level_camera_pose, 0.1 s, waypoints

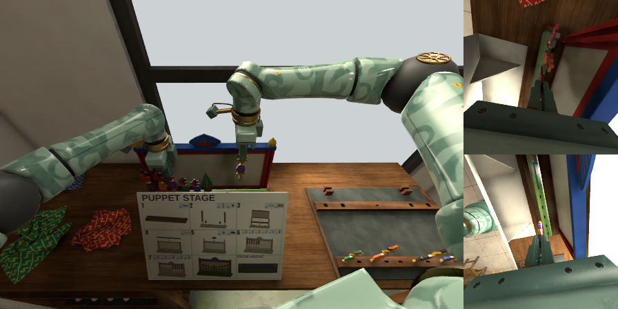R 33 367 383, -1 100 0, -2 0 100, 4. L -214 463 394, 0 100 0, -2 0 100, 4. Base. Camera 684, 0 69 72, 100 0 0
R508592346499600500498500600004 L446616349500600500498500600004 B500500500

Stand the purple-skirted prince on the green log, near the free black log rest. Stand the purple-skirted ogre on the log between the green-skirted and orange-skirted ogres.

R508592346500600500497500600000 L446618349500600500497500600000
